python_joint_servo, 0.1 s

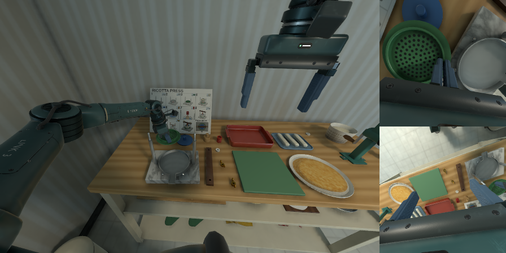R joints 141 30 -108 93 -47 98 -121, 399 -122 1281, 0 0 -100, 0 100 0, 110. L joints 92 32 -109 61 -70 63 -41, 614 212 949, 11 -22 -97, -91 -42 -1, 4. Torso joints 448. Base. Head 10 34. Camera 117 15 1394, 81 14 -57, 17 -99 0
right.servo_j([2.455, 0.520, -1.892, 1.615, -0.818, 1.705, -2.120])
right.gripper.move(0.110)
left.servo_j([1.598, 0.555, -1.900, 1.062, -1.228, 1.105, -0.717])
left.gripper.move(0.004)
torso.move(0.448)
base.move(0.000, 0.000, 0.000)
head.move(0.167, 0.600)

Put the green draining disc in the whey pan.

right.servo_j([2.457, 0.518, -1.891, 1.611, -0.816, 1.708, -2.120])
left.servo_j([1.648, 0.568, -1.925, 1.251, -1.262, 1.079, -0.622])
left.gripper.move(0.000)
torso.move(0.447)
